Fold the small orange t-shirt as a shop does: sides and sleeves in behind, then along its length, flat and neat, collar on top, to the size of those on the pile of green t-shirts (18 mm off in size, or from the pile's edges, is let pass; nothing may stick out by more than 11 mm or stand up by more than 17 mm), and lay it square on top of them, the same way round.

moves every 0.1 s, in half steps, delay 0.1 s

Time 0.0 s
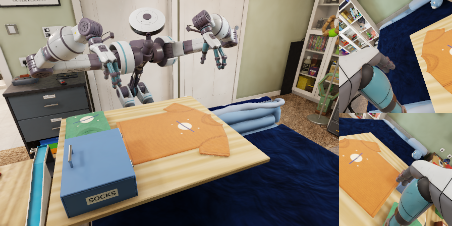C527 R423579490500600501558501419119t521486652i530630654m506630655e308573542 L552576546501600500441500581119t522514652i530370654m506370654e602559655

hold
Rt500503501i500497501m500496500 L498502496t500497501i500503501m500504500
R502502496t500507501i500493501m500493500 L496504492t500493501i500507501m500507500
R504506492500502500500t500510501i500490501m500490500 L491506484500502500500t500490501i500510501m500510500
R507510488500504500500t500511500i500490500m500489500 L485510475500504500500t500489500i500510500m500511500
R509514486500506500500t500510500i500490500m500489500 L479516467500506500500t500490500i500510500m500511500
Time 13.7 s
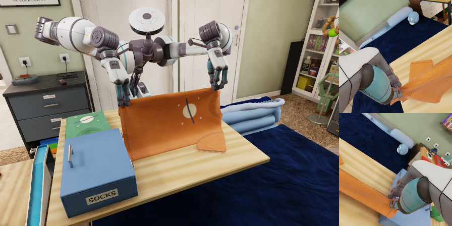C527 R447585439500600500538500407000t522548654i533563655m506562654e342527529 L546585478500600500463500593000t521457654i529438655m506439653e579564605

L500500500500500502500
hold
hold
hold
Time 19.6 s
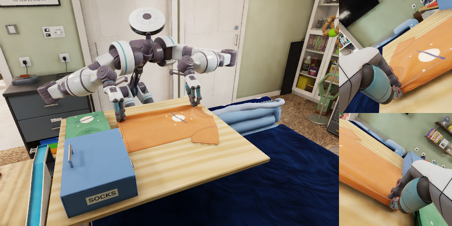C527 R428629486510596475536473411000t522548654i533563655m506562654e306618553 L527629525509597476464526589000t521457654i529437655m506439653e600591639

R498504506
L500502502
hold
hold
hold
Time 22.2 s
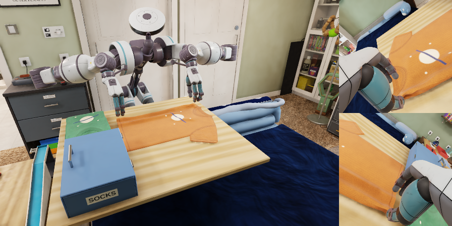C527 R428618488500600499537499407046t522525653i530591654m506591654e308589542 L527618527501600498463502593046t522476653i530409654m506409655e598580633

L502492496502500500500
hold
hold
R504500490 L504500490
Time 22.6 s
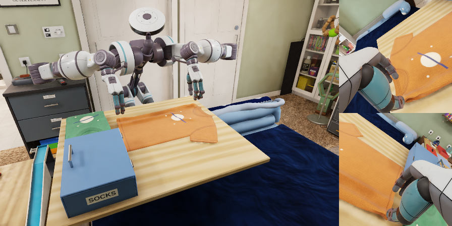C527 R428615486500600500537500407046t522525653i530591654m506591654e308584541 L527615525500600500463500593046t522476653i530409654m506409655e597578632

R511500478 L509502476
R520502461 L514504459
R526504449502498500500 L519504445
R531504441 L523504437e487502471
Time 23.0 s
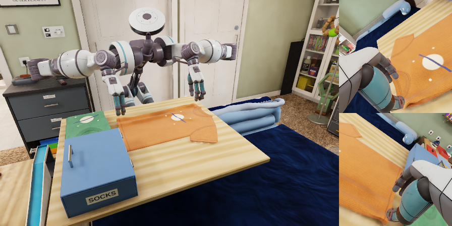C527 R430615482500600500537500407046t522525653i530591654m506591654e310575540 L529615521501600500463500593046t522476653i530409654m506409655e596579630

R531506439 L525506435e485502469
R529508437 L523508437e483504467
R527510437498500498500 L523510437e485506471
R527512439 L523512437e483506469
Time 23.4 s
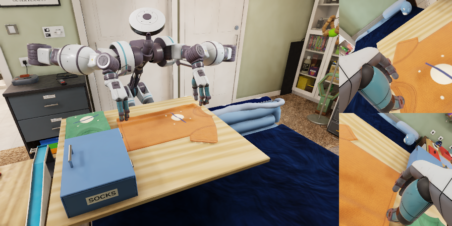C527 R437616469499600501538501407046t522525653i530591654m506591654e318555535 L534616507500600501463500593046t522476653i530409654m506409655e593579623

R527514439 L523516437e481508467
R527520439 L523524437e480514465
R525528439 L523530437e481516469
R520538449 L518538449e483520473
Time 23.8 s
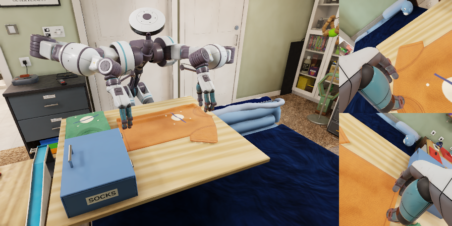C527 R442620456500600501538501407046t522525653i530591654m506591654e329545530 L538620494501600501463499593046t522476653i530409654m506409655e589581616

R516542463 L516540463e491522486
R509536478 L509536478498500500500e494520492
R502528490 L504528490e498516498
R500514496 L500514498
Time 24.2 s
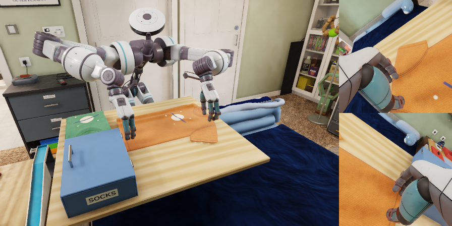C527 R446628448500600501538501407046t522525653i530591654m506591654e336543525 L542628485500600501463499593046t522476653i530409654m506409655e586585611

hold
R500500500
hold
R500502500 L500502500
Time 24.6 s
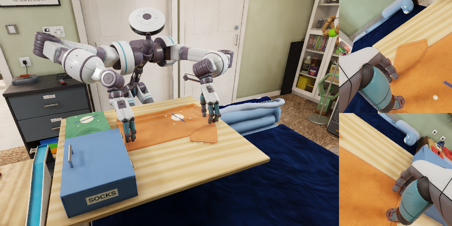C527 R446629448500600500538500407046t522525653i530591654m506591654e337544524 L542629485500600500463500593046t522476653i530409654m506409655e586586611

R500506500 L500508500
R500512498 L500512500
R500516496 L500516500498500502500
R500516496 L500516500
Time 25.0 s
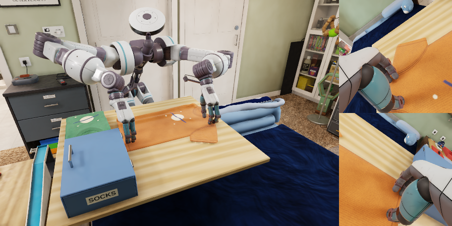C527 R446631447500600500538500407046t522525653i530591654m506591654e337544524 L542631485500600500463500593046t522476653i530409654m506409655e586587612

R500512500 L502512500
R500510500 L500512500
L500510500
L500508500502498500500t500499501
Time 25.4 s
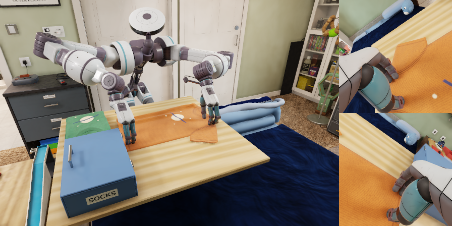C527 R446632447500600500538500407046t521525653i530591654m506591654e338544523 L542632485500600498463502593046t522476653i530409654m506409654e586588612

R500508498t500499500
Ri500500501 L502510498
Rm500501501 L502510498m499500500
R500508500
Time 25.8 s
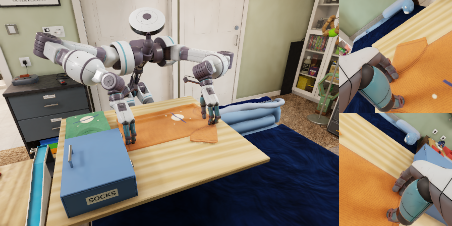C527 R446632447500600500537500407046t521525653i530591655m506591654e338544523 L542632485500600499463501593046t521475654i530409654m506409654e586588612

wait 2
Li500499501m500499501
Rt500503500i500495500m500497500 Lt500496499i500502500m500502500
Rt500505500i500493500m500495500 L502508498t500494500i500505500m500504501
Ri500493500m500494500 Li500506500m500505500
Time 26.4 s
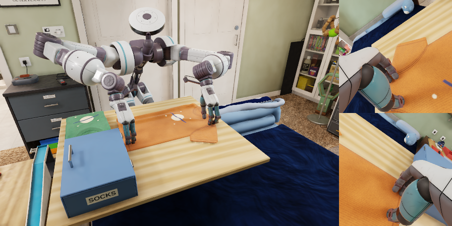C527 R446632447500600500537500407045t521525653i530590655m506590655e338544523 L542632485500600499463501593045t521475654i530409655m505409654e586588612

Rt500505500i500493499m500495500 L500508500t500495500i500505500m500505500
Rt500504500i500493499m500495500 L500508500t500495500i500506500m500505500
Rt500504500i500493500m500495500 Lt500495500i500506500m500505501
Rt500505500m500495500 Lt500494500i500506500m500504501
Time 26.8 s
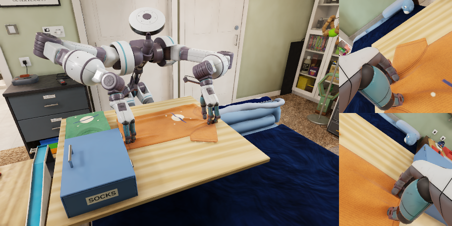C527 R446632447500600500538500407033t521529653i530581655m506583655e338544523 L542632485500600499463501593034t521470654i530416655m506415654e586588612

Rt500506500i500495500m500495500 Lt500494500i500506500m500505500
Rt500506500i500493500m500495500 Lt500494500i500506500m500505500
Rt500506500m500495500 Lt500493500i500506500m500505500
Rt500506500i500493500m500495500 Lt500492499i500506500m500505500
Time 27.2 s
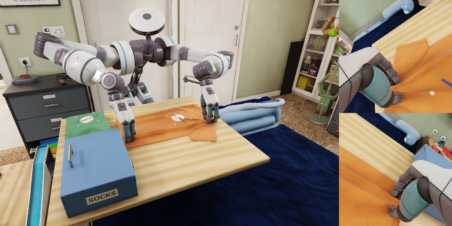C527 R446632447500600500538500407022t521534654i530575655m506577655e338544523 L542632485500600499463501593022t521465654i530423655m506422654e586588612

Rt500507500i500493500m500495500 Lt500492499i500507500m500505500
Rt500507499i500493499m500495500 Lt500492499i500507499m500505500
Rt500507499i500492499m500495500 Li500507499m500505500
Rt500506500i500493499m500495500 Lt500494499i500507499m500505500
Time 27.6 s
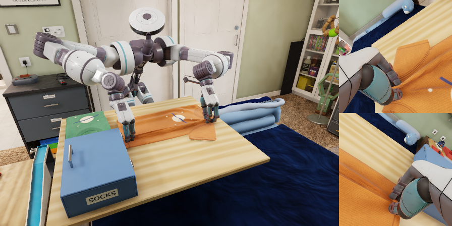C527 R446632447500600500538500407008t521540654i530567655m506571655e338544523 L542632485500600499463501593008t522458654i530431655m506428654e586588612

Rt500505500m500495500 Lt500494500m500505501
Rt500503500m500495500 Lt500494499i500506499m500505500
Rt500501499m500494499 Lt500498499i500502499m500505500
Rt501508498i500495498m500498499 Lt500496499i500503499m500503500
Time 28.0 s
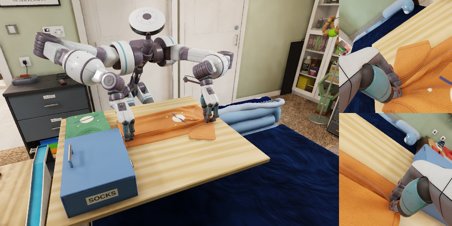C527 R446632447500600500538500407000t521543654i530562655m506565655e338544523 L542632485500600499463501593002t522456654i530434655m506434655e586588612

Rt502519494i499489495m500496497 Lt501485496i499508497m500503498
Rt503529490i499483493m500494496 Lt502475492i499515494m501505497
Rt504532488i499482492m501492496 Lt503467487i499521491m501508495
R498508500t504532488
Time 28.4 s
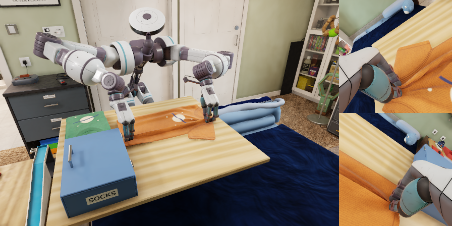C527 R446632447500600500537500407000t520543654i528560654m506562653e338544523 L542632485500600499463501593000t522455654i530435655m506436654e586588612

R496508502 L500508502
R498510504 L500508504
R498510504 L500508506
R496508506 L500508506
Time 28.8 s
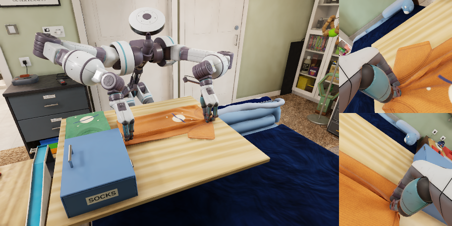C527 R446632448501600500537500407000t520545654i527561654m507562654e337544524 L541632485500600499463501593000t520454654i526434655m506437653e586588612

R496508506 L500508506
R496510506 L500510506
R496510506 L500508506
R496508506 L500508506
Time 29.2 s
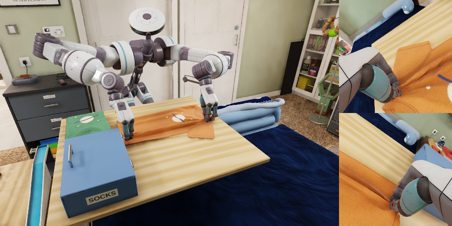C527 R445632449501600500537500407000t520545654i527561654m507562654e336545524 L541632487500600499462501593000t520454654i526434655m506437653e587588613

R496508506 L498508506
R498508506500500502500 L498510506
R498508506 L498508506
R498508506 L500508506
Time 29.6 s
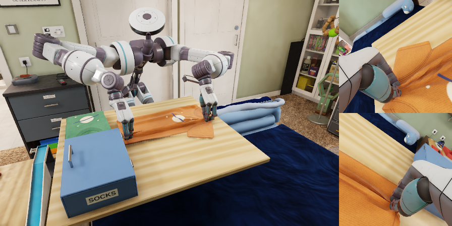C527 R445632450500600500537500407000t520545654i527561654m507562654e335545525 L541632488500600499462501593000t520454654i525434655m506437653e587589614

R496508506 L500508504
L498508504
hold
R498510502
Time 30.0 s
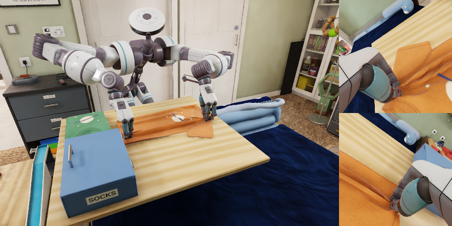C527 R444632451500600500537500407000t520545654i527561654m507562654e334546525 L540632489500600499462501593000t520454654i525434655m506437653e587589614

hold
hold
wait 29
R498500500 L502502502
R496490502 L500492504502500500500
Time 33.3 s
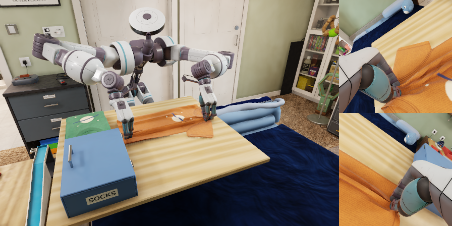C527 R444632451500600500537500407000t520545654i527561654m507562654e334546525 L540632489500600499463501593000t520454654i525434655m506437653e588589614

R496478506 L500478506
R496464510 L498464510502502498500
R493456514 L495456516
R491456518 L493456520
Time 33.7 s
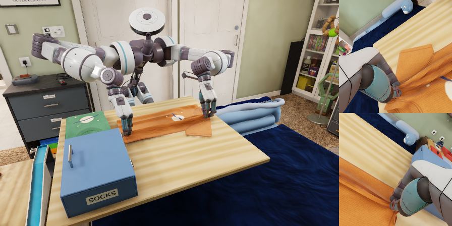C527 R444627452500600500537500407000t520545654i527561654m507562654e332545527 L540627491500600500463500593000t520454654i525434655m506437653e588587615

R491460520 L495460522e506474508
R491460522 L493460522
R489462526502500500500 L491460526
R487462529 L489462530
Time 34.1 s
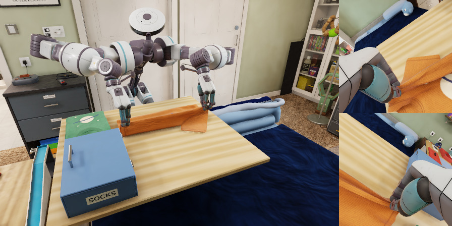C527 R442618457500600500537500407000t520545654i527561654m507562654e328545530 L538618495500600500463500593000t520454654i525434655m506437653e589582617

R487464531 L488462534
R486466533 L488466534
R489474528 L491474528
R493484520 L493484520
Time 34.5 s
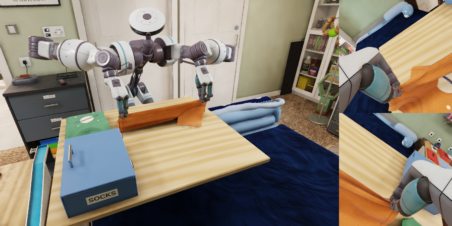C527 R439610464500600500537500407000t520545654i527561654m507562654e323548534 L536610502500600500463500593000t520454654i525434655m506437653e591578620

R496494508 L496492510
R498498502 Le502490504
hold
hold
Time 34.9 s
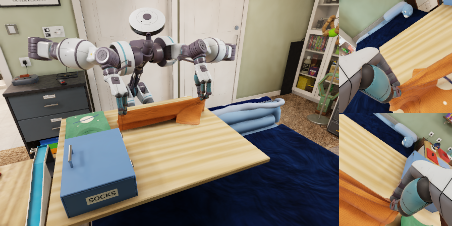C527 R438609466500600501537501407000t520545654i527561654m507562654e321549535 L535609504500600500463500593000t520454654i525434655m506437653e591577621

hold
hold
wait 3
R498494504 L500494504
R498486510502500502500 L498486510502500502500
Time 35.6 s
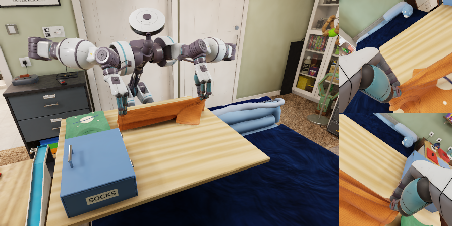C527 R438609466500600501537501407000t520545654i527561654m507562654e321549535 L535609504500600500463500593000t520454654i525434655m506437653e591576621

R493474520504502502500 L493474518504498502500
R491466528504502502500 L489466526506498502500
R489464532504500502500 L487462529506500502500
R489464532506500502500 L487464531506500502500
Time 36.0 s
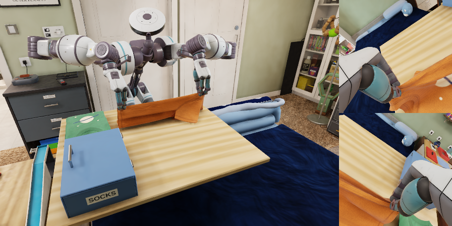C527 R437603470499600503537503407000t520545654i527561654m507562654e320548537 L533603508498600503463497593000t520454654i525434655m506437653e592574621

R489466532508500502500 L487466531506500502500
R488468534508500502500 L486468533508500502500
R486472535508500504500 L486472533508500502500e500476506
R484474535508500504500 L486474533510500502500e500476506
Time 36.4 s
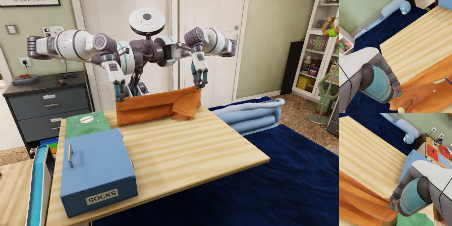C527 R434596477497600507536508407000t520545654i527561654m507562654e317549539 L530596515497600507463492592000t520454654i525434655m506437653e592570623

R486476533510500504500 L486476533512500505500e498480502
R486480533512500505500 L486478533512500505500e500484504
R486482533512500505500 L488480534512500505500
R487482531510500504500 L488482534510500504500
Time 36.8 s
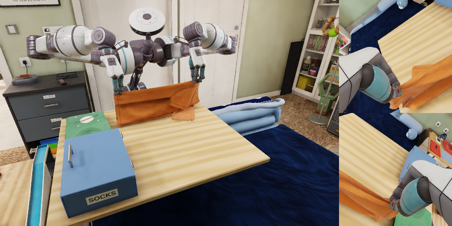C527 R431591485495599514536515408000t520545654i527561654m507562654e316548541 L527591523494599514463485592000t520454654i525434655m506437653e592566624

R489488526508500504500 L489488526508500502500
R493492518 L493492516506500502500
R498498508504500502500 L496498508
hold
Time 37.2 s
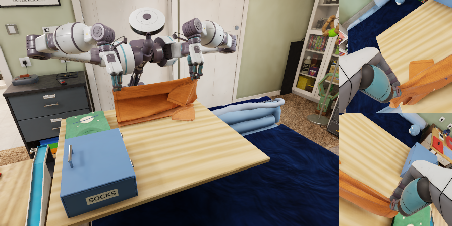C527 R429589490493598518536520409000t520545654i528561654m507562654e315548542 L525589528492598519463479591000t520455654i525434655m506437653e592564625

L500500500
hold
hold
hold
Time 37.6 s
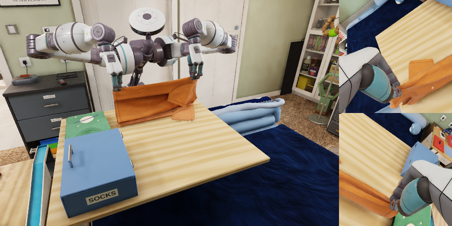C527 R429589490492598520536521409000t520545654i528561654m507562654e315548542 L525589528492598519463479591000t520455654i525434655m506437653e592564625

hold
hold
R500504500 L500504500502500500500
R498508500502498500500 L500508500504500500500
R498514500506498502500 L500514500506500502500
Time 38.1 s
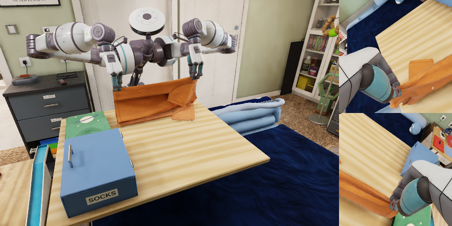C527 R429589490492598519536521409000t520545654i528561654m507562654e315548542 L525589528492598520463479590000t520455654i525434655m506437653e592564625

R498520500508500504500 L500520500508502502500
R500522496510500504500 L502524496510502502500
R502522492510498502500 L504524492510500502500
R507522480508498502500 L509520480508500502500
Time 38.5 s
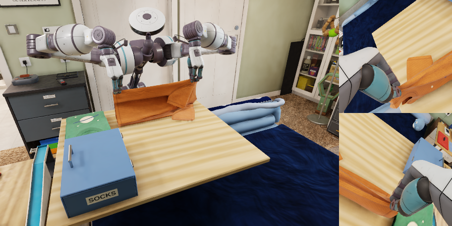C527 R428593490490596525536527410000t520545654i528561654m507562653e316547541 L525593528490596525464473589000t520455654i525434655m506437653e591566623

R511522470506500502500 L513520471506500502500
R516520465506500502500 L516520465506500504500e489504479
R516520463506500502500 L516522463506500504500
R514522465504500502500 L514522465504500502500
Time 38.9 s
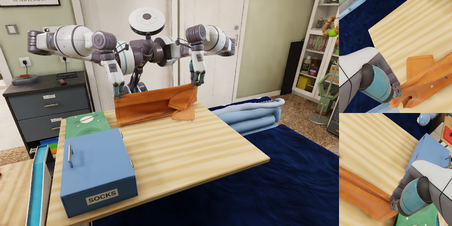C527 R430597485488595530536532412000t520545654i528561654m507562653e321542538 L527597523488595530465467588000t520455654i525434655m506437653e590568619

R512524466 L511526468
R511528470 L511528470
R511530470 L513530471
R511532470 L513532471
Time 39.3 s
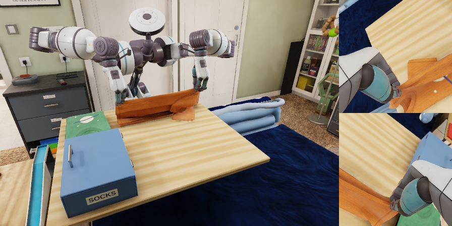C527 R433603478487594532536535413000t520545654i528561654m507562653e327538535 L530602516487594533465465587000t520455654i525434655m506437653e588571615

R511532470 L513532471
R511532468 L511532470
R511532468 L511532470
R511532470 L511534470e493510488
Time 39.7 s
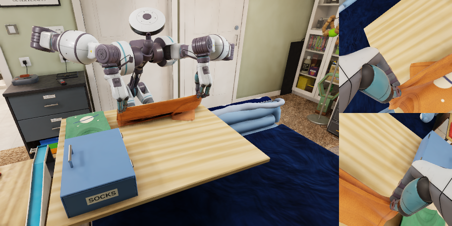C527 R436609472487594532535535413000t520545654i528561654m507562653e332537531 L532609510487594532465465587000t520455654i525434655m506437653e586575612

R511532470 L513534471
R511532472 L511530470
R511530472 L511530472
R509526476 L509526476
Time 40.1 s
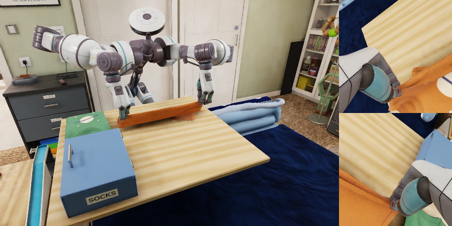C527 R438616466487594532535535413000t520545654i528561654m507562653e337536528 L535616503487594532465465587000t520455654i525434655m506437653e584577609

R507520480 L509522482
R505514486 L507514486
R504508492 L502508492
R502504496 L500504496
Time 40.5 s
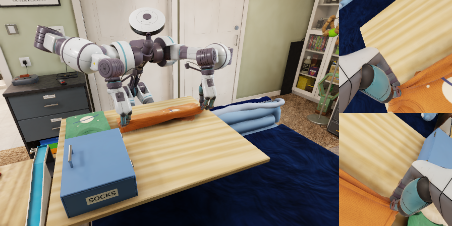C527 R440621461487594532535534413000t520545654i528561654m507562653e340536525 L537621499487594532465465587000t520455654i525434655m506437653e583580607

hold
hold
hold
hold
R500502496 L502502496
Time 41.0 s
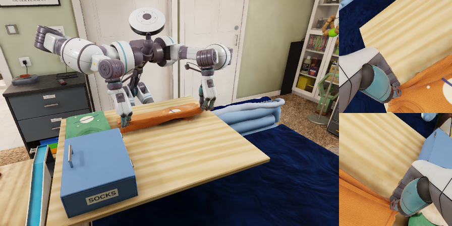C527 R440621461487594532535534413000t520545654i528561654m507562653e341536525 L537621498487594532465466587000t520455654i525434655m506437653e583580607

R502506492 L504506492
R507510486 L507510486
R507514482 L507512482
R507514480500502500500 L509514478
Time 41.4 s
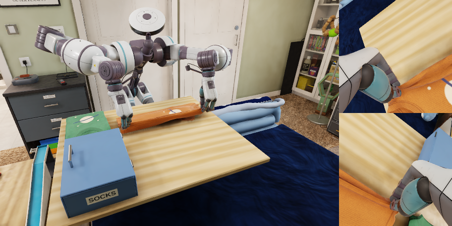C527 R441623459487594532535534413000t520545654i528561654m507562653e342536524 L538623496487594532465465587000t520455654i525434655m506437653e582581606

R507516478 L509514478498498500500
R509514478 L509514480
R509514480 L509514480e492500490
R507514480 L507516480
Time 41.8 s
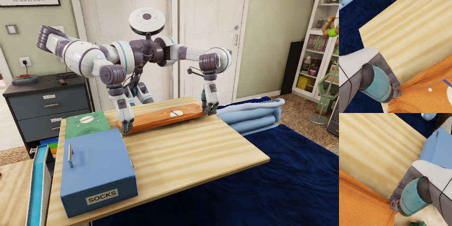C527 R443626454488594532535534413000t520545654i528561654m507562653e346536522 L540626492487594532465466587000t520455654i525434655m506437653e580582604

R507514480 L507514480
R505512484 L507512484
R505508488 L507508488
L502504494
